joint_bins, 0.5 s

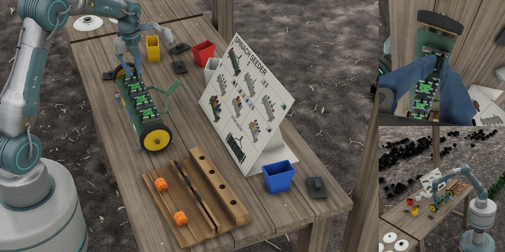R joints -16 29 92 -1 57 130, 589 160 121, 2 -1 -100, 92 -38 2, 14. Torso joints 115. Base. Camera -283 -1196 1196, 48 59 -64, 75 -66 -5

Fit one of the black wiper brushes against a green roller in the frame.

129 122 120 128 142 127 40 128 128 128 128
